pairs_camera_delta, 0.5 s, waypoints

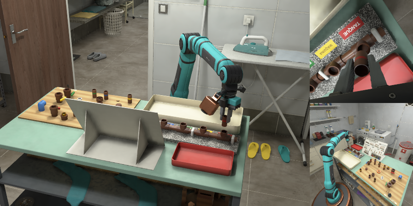R 328 74 1644, -3 89 46, 72 33 -61, 24. Base. Camera 1811, 2 -89 -46

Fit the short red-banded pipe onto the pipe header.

position x=+3 y=+4 z=+0 rotation rx=-0.2 ry=+0.3 rz=-0.4 grip=-24 | base forward=+0 left=+0 turn_left=+0.0
